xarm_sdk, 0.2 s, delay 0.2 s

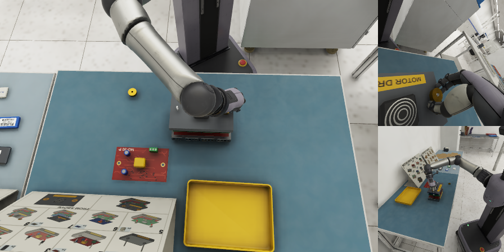R 483 -267 120, 0 -2 -100, -5 100 -2, 27, tips 13 19 104, 21 59 106, 4 58 105, -8 35 47. Base. Camera 717 -472 775, -34 13 -93, 47 88 -5
arm.set_servo_cartesian([482.9, -266.9, 119.9, -179.1, -0.3, -177.2])
arm.set_gripper_position(288)
arm.move_thumb(13.2, 18.8, 104.5)
arm.move_index(20.8, 59.2, 105.6)
arm.move_middle(4.1, 58.2, 105.3)
arm.move_ring(-8.5, 35.5, 46.7)
base.move(0.0, 0.0, 0.0)

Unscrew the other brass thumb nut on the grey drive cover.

arm.set_servo_cartesian([481.7, -266.0, 121.2, -179.7, 0.0, -234.5])
arm.set_gripper_position(352)
arm.move_thumb(12.3, 16.4, 104.5)
arm.move_index(19.8, 62.2, 105.6)
arm.move_middle(5.2, 61.5, 105.2)
arm.move_ring(-8.4, 33.4, 54.8)
base.move(-0.1, 0.0, 0.0)
